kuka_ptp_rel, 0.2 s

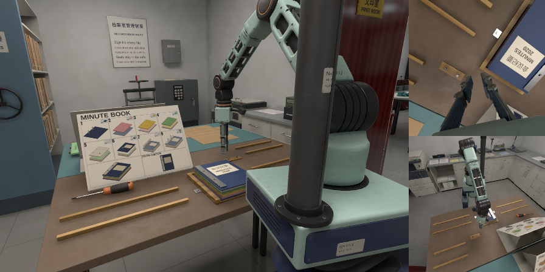R joints 1 40 14 94 -12 47 -46, 551 87 87, -1 0 -100, -90 44 1, 26. Torso joints 404. Base. Camera -381 355 411, 95 -18 -27, -20 -98 -3

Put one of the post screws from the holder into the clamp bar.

PTP_REL {A1 2.87, A2 4.78, A3 1.57, A4 -6.15, A5 -2.08, A6 1.46, A7 -9.39}
